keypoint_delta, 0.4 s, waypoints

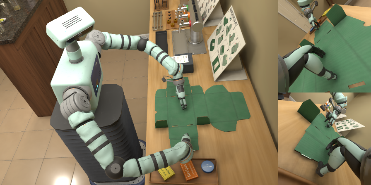R 39 1109 673, 5 99 16, 29 -17 94, 30, tips 12 10 91, 13 67 91, 5 37 62. L 49 1102 959, 1 100 0, -21 0 98, 70, tips 13 1 105, 18 -82 105, 4 -79 104. Base. Camera 1116, -13 71 70, 98 18 0

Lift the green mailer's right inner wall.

R501469513501498504499499496t502502499i500500500m500500500 L500510503498499504500500495t500501499i500500500m500497501 B500500500
